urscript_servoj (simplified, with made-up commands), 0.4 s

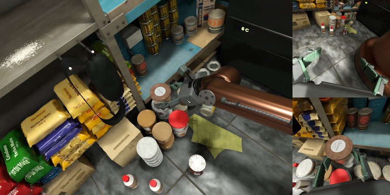R joints 2 4 42 98 41 -33 151, 446 -653 226, 71 -33 -61, -43 -90 0, 72. L joints 14 36 -21 123 70 -71 114, 443 82 318, -10 -76 -64, -99 14 -1, 138. Torso joints 28. Camera 407 -249 839, 14 -56 -82, -98 6 -21
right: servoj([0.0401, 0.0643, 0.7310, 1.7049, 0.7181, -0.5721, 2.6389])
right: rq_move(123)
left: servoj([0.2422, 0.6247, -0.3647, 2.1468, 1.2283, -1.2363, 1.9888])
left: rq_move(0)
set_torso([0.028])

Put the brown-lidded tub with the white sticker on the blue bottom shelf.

right: servoj([0.0289, 0.2289, 0.8315, 1.5266, 0.8726, -0.5455, 2.6244])
right: rq_move(130)
